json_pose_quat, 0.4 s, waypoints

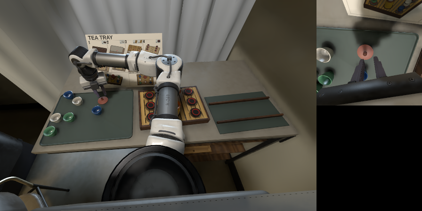R 714 277 78, 0 0 -100, 31 -95 0, 25. Base. Camera 242 -4 605, 58 -4 -82, -6 -100 0
{"arm": {"position": [0.714, 0.277, 0.078], "rotation": [0.000, 0.987, 0.159, -0.001], "gripper": 0.025}, "base": [0.000, 0.000, 0.000]}

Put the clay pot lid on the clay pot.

{"arm": {"position": [0.718, 0.291, 0.061], "rotation": [-0.003, 0.987, 0.159, 0.002]}, "base": [0.000, 0.001, 0.000]}
